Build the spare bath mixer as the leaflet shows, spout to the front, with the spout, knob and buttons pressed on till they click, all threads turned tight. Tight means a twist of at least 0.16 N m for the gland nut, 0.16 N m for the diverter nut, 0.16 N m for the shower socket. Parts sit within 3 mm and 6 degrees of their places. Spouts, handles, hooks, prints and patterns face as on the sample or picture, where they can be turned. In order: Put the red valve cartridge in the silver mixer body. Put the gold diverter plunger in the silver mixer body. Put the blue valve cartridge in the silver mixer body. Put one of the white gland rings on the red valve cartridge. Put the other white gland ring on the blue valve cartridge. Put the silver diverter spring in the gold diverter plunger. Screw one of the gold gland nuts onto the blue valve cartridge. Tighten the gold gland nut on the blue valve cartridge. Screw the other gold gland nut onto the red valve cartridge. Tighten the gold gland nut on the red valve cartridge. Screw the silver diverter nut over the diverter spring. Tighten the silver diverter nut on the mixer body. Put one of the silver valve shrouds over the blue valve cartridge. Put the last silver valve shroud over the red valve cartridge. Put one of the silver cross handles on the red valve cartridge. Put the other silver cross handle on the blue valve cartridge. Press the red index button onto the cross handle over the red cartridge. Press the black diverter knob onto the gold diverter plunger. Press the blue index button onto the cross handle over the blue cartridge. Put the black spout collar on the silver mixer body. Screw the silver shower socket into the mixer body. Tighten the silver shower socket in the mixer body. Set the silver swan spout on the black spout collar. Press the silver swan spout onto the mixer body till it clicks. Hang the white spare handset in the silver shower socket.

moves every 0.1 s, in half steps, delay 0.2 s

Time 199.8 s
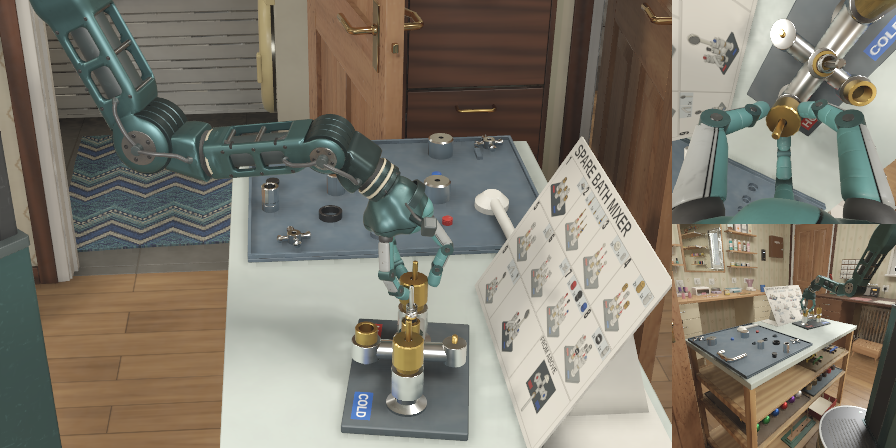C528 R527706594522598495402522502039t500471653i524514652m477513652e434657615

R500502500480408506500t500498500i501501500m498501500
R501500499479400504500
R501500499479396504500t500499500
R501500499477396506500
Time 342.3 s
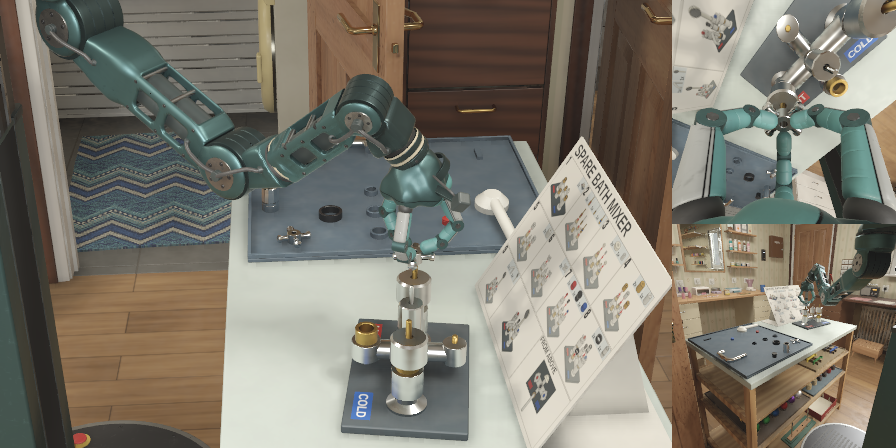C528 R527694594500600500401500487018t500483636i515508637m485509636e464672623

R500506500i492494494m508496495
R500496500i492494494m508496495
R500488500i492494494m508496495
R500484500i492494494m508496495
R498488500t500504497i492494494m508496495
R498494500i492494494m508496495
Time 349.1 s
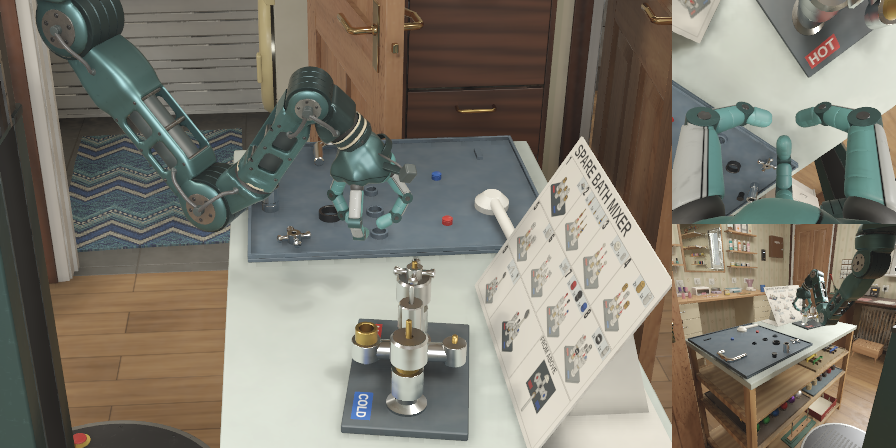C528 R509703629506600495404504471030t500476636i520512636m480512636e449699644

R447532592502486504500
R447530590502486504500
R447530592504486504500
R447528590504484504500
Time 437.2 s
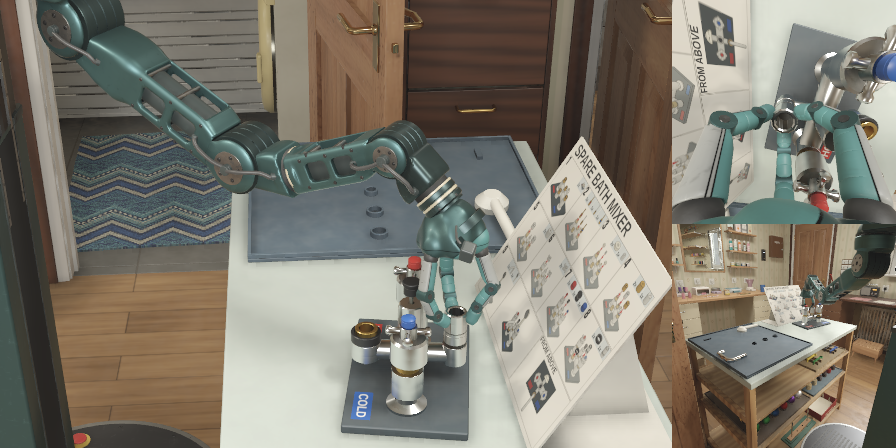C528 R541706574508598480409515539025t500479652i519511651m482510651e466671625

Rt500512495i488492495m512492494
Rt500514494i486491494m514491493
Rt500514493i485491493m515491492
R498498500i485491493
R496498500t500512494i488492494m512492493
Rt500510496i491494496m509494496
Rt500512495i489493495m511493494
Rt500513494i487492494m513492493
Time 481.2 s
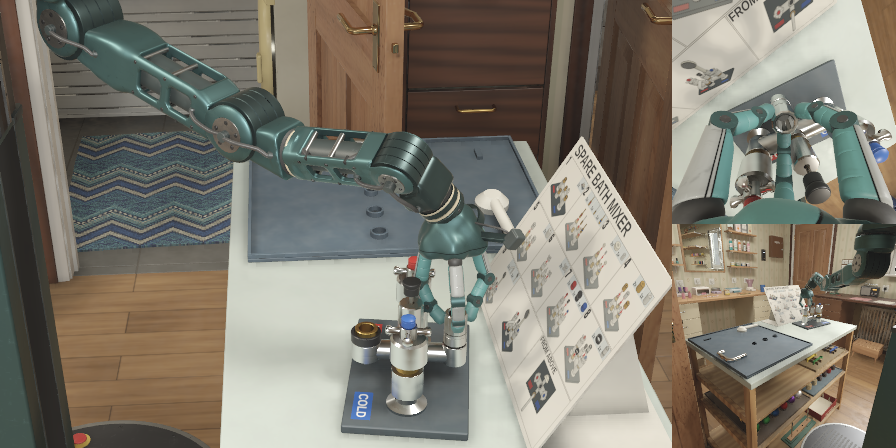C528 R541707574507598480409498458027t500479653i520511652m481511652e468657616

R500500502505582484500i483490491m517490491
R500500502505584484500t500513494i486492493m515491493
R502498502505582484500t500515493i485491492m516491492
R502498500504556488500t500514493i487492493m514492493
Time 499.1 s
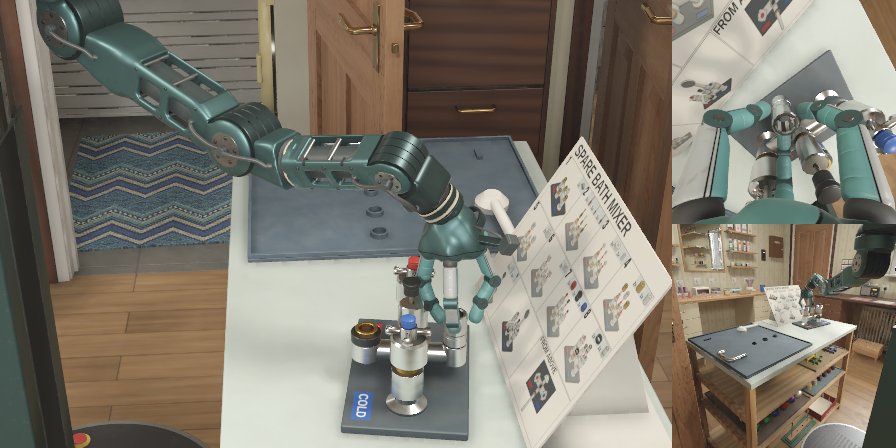C528 R541708574507598480410498457036t500473653i522513651m477513652e468654616

Ri501501500m499500500
hold
Rt500504500i498499501m503498500
R500502500500502500500i497498500m504498500
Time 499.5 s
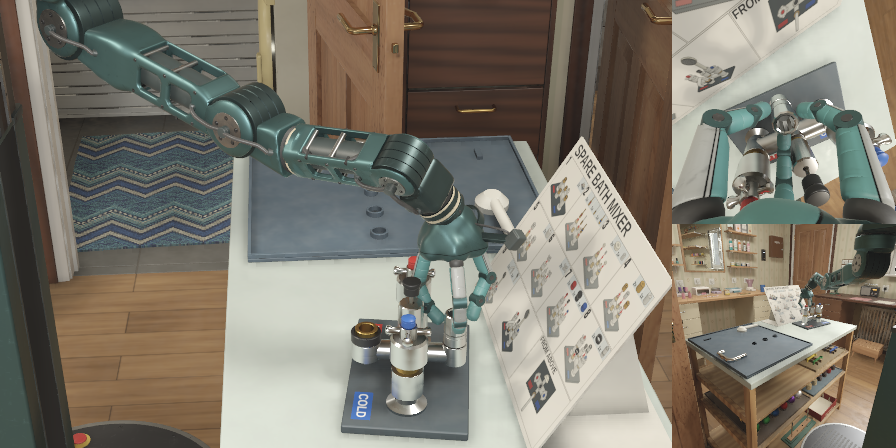C528 R541708574508598481415496448036t500473652i523513652m477513652e468651615

R500502500500504500500t500504500i496498500m504498500
R500500500t500505500i496497500m504498500
R500498500500510498500t500505500i496498500m500500499
R500500498502536492500t500502499i497499499m503498499
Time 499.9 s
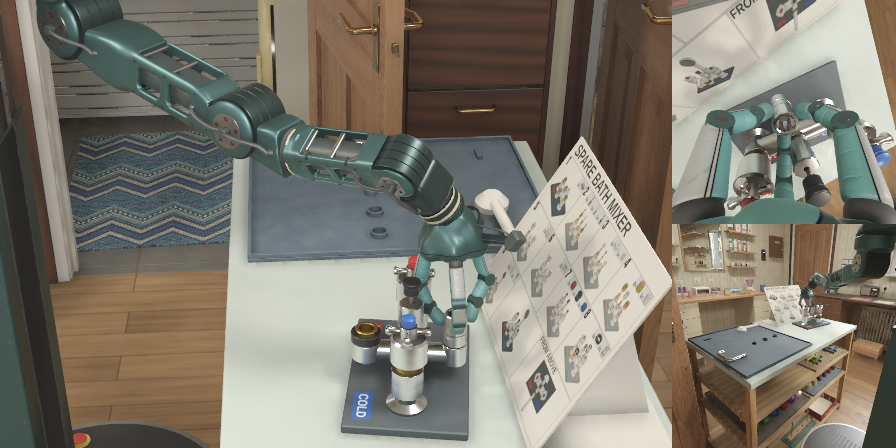C528 R541708574507598481414497449029t500477653i520512652m480511653e468652615

R500500498504562488500t500506497i492495496m510494496
R498500500506578486500t500510495i487493493m515492493
R500500502505582484500i489494494m513493494
R500500502505584482500
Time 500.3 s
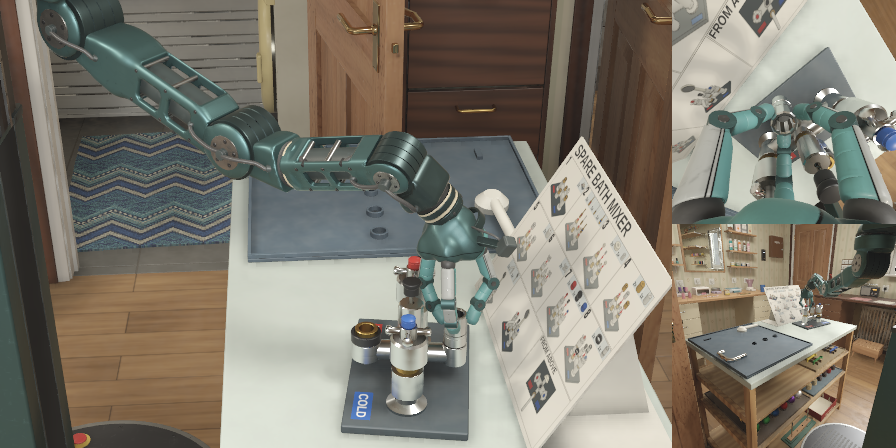C528 R541708574507598481401504486026t500478653i518510652m481511652e466665619

R500498502505580484500
R502498502504552488500m513492494
R502498502500520494500t500512495i488493495m515491493
R502498502500504498500t500513494i487492494m516490492
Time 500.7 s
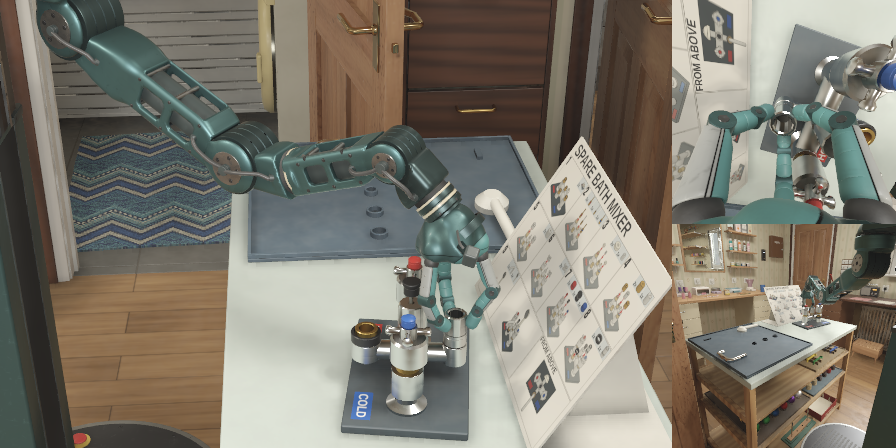C528 R541708574507598481409514538026t500478652i517510651m481511652e466671625

Rt500514493i486492493m517489491
Rm517489491
Rt500511495i489493494m514491493
R502498502500498500500t500504498i496497498m506497497
Rt500499500i501500500m499500500
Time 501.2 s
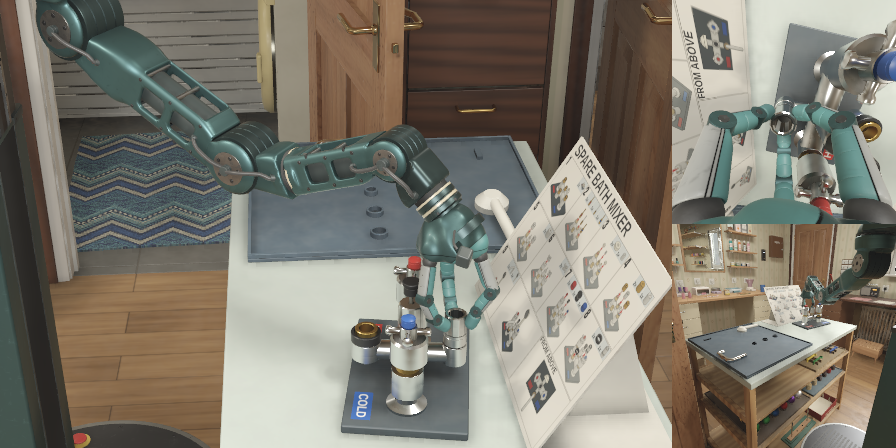C528 R541708573507598481410515540025t500479652i517510651m481511652e466671625

R500500502500496500500t500499500
R500500502498492500500t500498500i501501500m499501500
R500502500496466506500t500498500i501501500m498501500
R500502500494436514500t500497500i502501500m498501500
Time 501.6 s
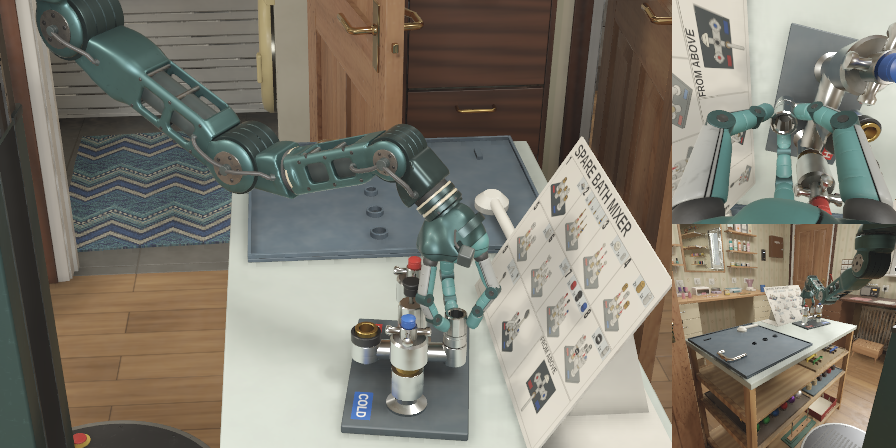C528 R541708574508598481408515537030t500477652i520511652m480512652e466671625

R500500500495420516500t500498500
R500498498495418516500
R500498498494426514500
R500498500496434512500
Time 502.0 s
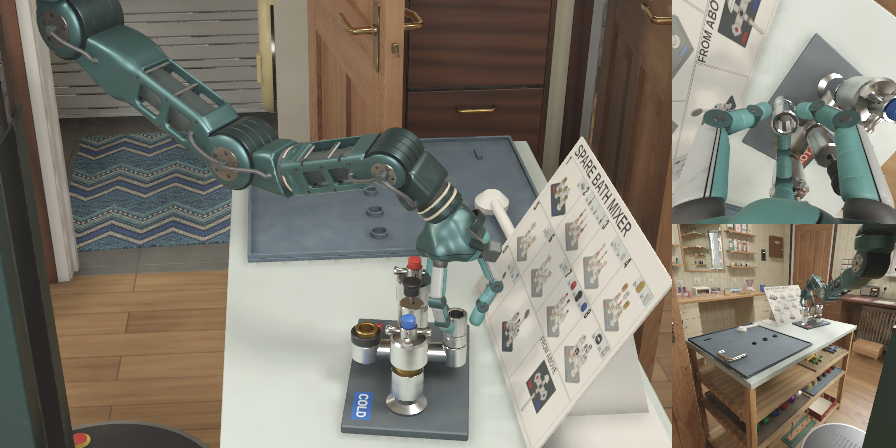C528 R541708574507598480401504485034t500474652i521512652m478513652e466665619

R500500500496444510500
R500500500498468506500i501501500m499500500
R498500500500490502500t500499500
hold
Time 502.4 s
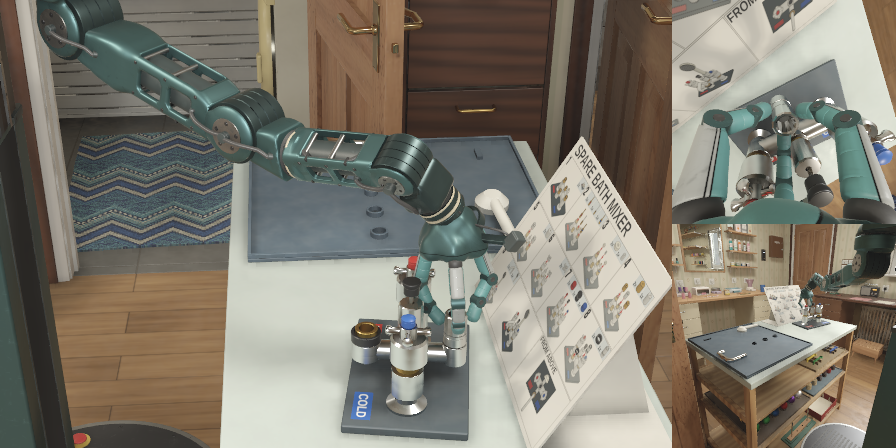C528 R541708574508598481414496448034t500474652i522512652m478513652e469652615

Ri501501501
hold
Rt500501500
Rt500505500i495497500m504498500
R500500500500502500500
Rt500505500i495497500m504498500
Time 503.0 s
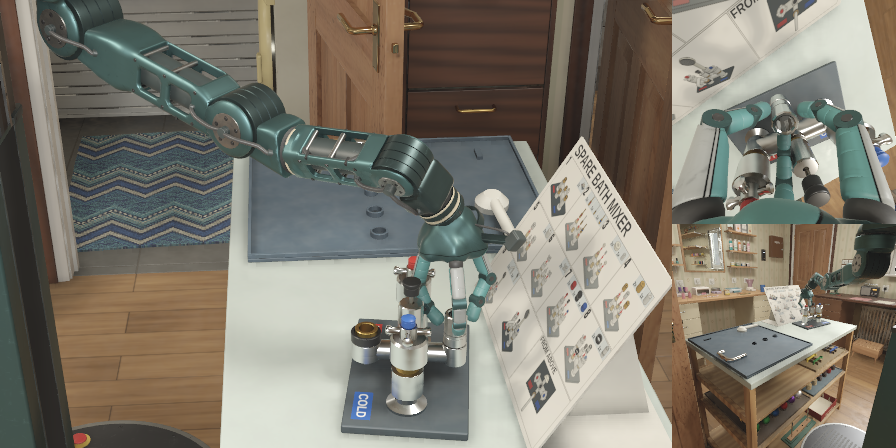C528 R541708574508598481415496448036t500474652i523513653m477513652e468652615

R500500500500504500500t500501500i495497500m504497500
R500500500502522496500t500503499i496497498m504498498
R500500500504548490500t500509496i489494494m511494495
R500500500504568486500t500514493i484490490m517490490
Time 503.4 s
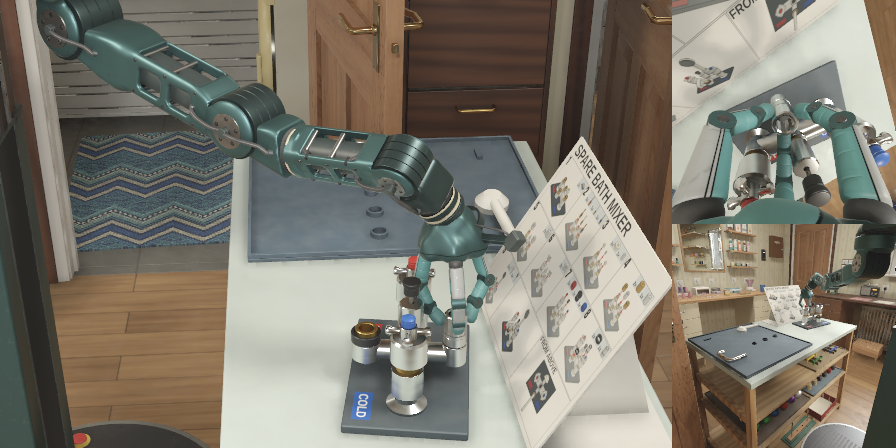C528 R541708574507598481413497451028t500477653i519511653m480511653e468655616

R500500500505578484500t500514494m516491492
R500498500505582484500t500512495i486492493m514492493
R500498500505584484500
R502498500503572484500
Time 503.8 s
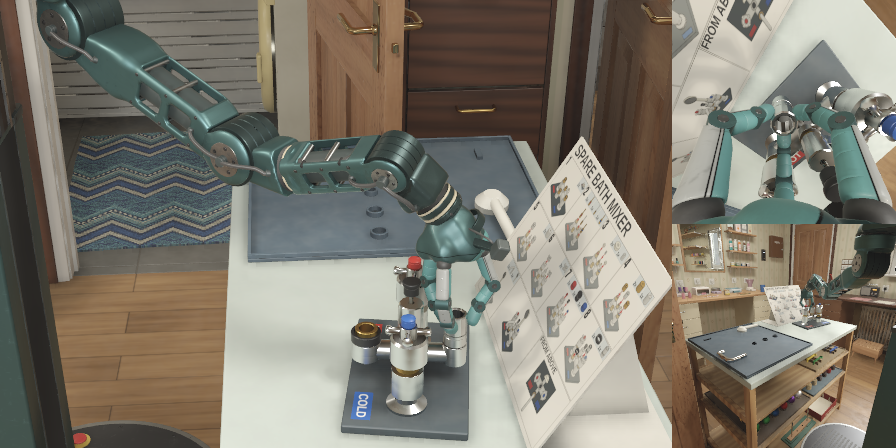C528 R541708574507598481400507500025t500478652i517510652m481511652e466668621

R502498500502540490500
Rt500514494i485491492m516490492
Rt500514493m516490491
Ri484490491m516490491
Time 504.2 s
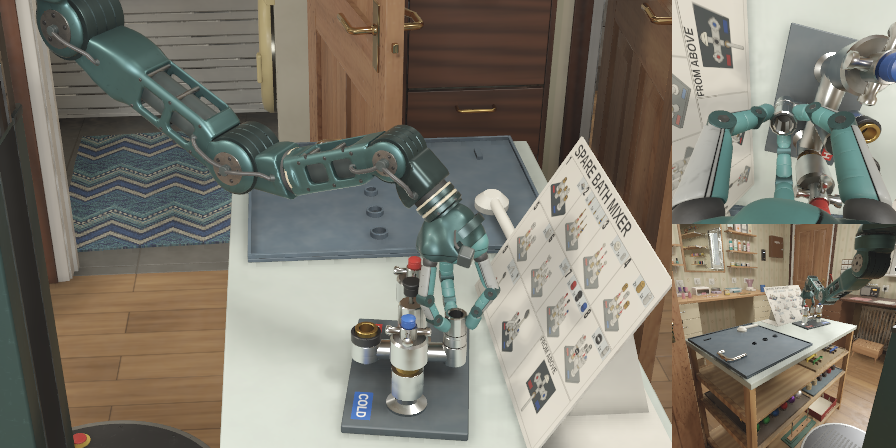C528 R541708574507598481409515539025t500478652i517510652m481511652e466671625

Rt500509496i490494495m510494495
Rt500501500i498499500m502499500
R500498500500498500500t500499500i501500500m499500500
R500500500500496500500t500498500i501501500m499501500
R500502500498484502500t500498499i501501499m499501499
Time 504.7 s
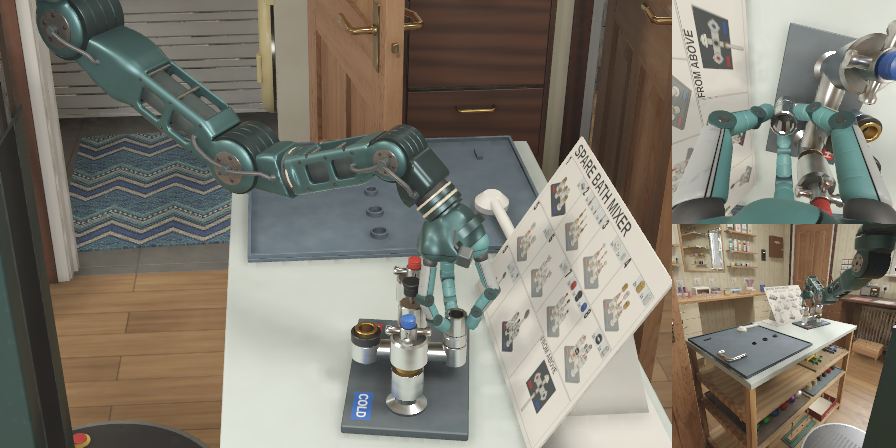C528 R541708574507598481409515539027t500478653i518511652m480511652e466671625

R500502500496454508500t500498500i502501500m498501500
R500500500494428514500t500498500i502501500m498501500
R500500500495418516500t500498500
R500500500495420516500
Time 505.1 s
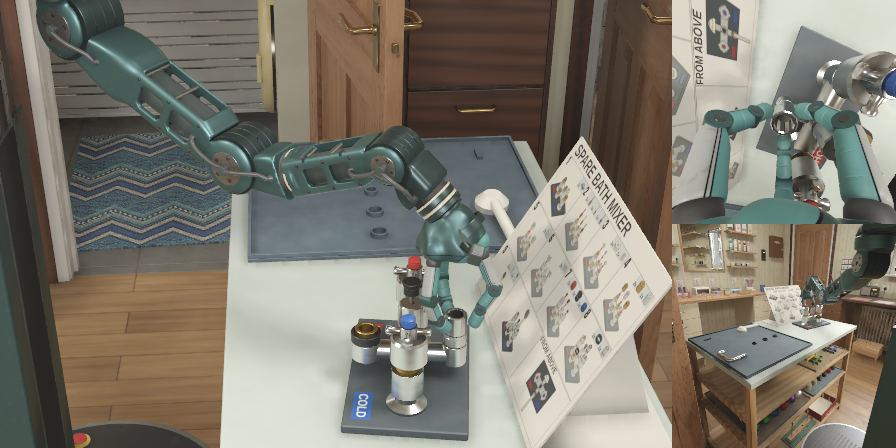C528 R541708574507598480402511517032t500475652i520512652m478512652e466670624

R500498500494428514500
R500498498496436512500i501501500
R500500500498452510500
hold
